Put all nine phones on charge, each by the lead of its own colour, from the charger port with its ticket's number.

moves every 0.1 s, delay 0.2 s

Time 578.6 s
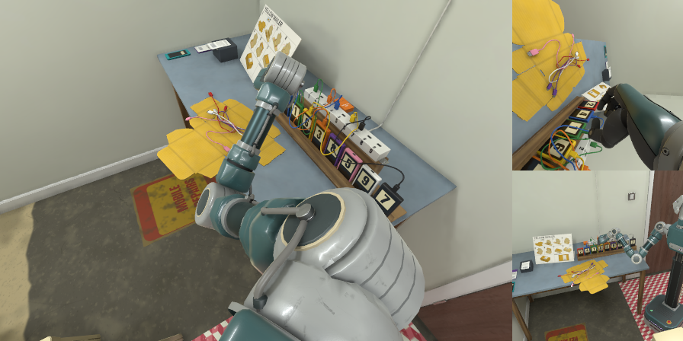C552 R516606408542578547426500567007t518531606i518563608m506543574r490540566l479539560e483613313 E442552

R500510498e500514504
hold
hold
hold
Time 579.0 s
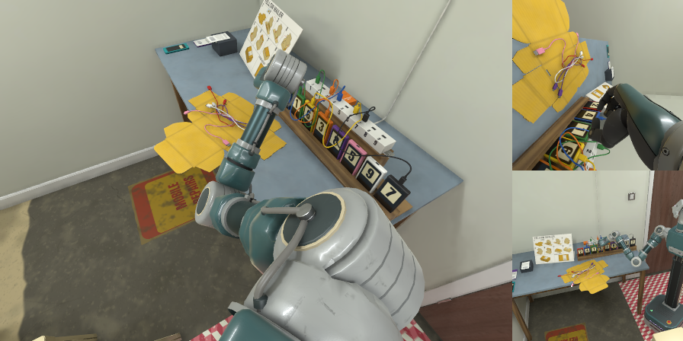C552 R516604408542578547426500567007t518531606i518563608m506543574r490540566l479539560e483613314 E442552

hold
hold
E490499
E465495
E437492
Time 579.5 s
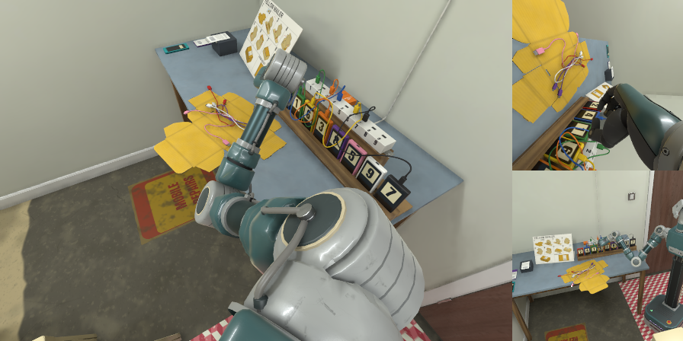C552 R516604408542578547426500567007t518531606i518563608m506543574r490540566l479539560e483613314 E442552

E419489
E424490
E448493
hold
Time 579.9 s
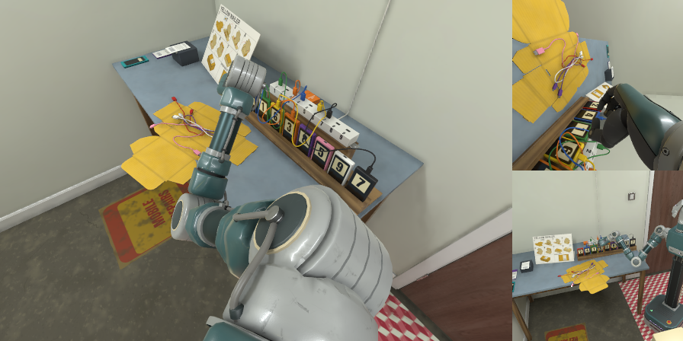C550 R473605405530578556412500547007t518531606i518563608m506543574r490540566l479539560e464613306 E428550

hold
hold
hold
hold
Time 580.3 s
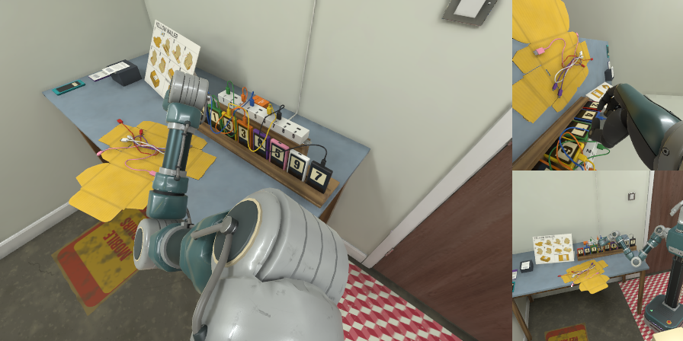C549 R450605400522578559406500535007t518531606i518563608m506543574r490540566l479539560e454614300 E420549

hold
R499501499500507500500t499496500i499504500
R496503498500515500500t499495500i499505500
R492505497499523501500
R491506496498529502500
